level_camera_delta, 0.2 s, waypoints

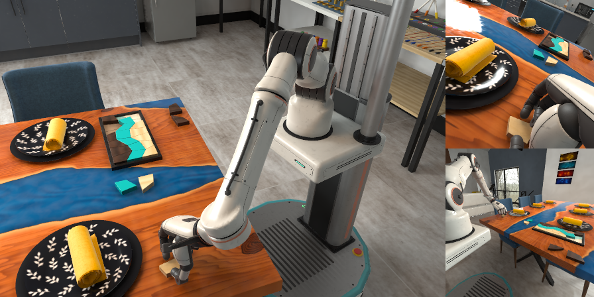R -132 783 593, -23 97 -12, -47 0 88, 20, tips 23 38 154, 24 95 156, 9 62 104, -14 57 93, -30 56 84. Base. Camera 798, 0 57 82, 100 0 0

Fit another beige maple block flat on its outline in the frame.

R500503500500500500499t500501501i500500501m500500502r500500501l500500501 B500500500
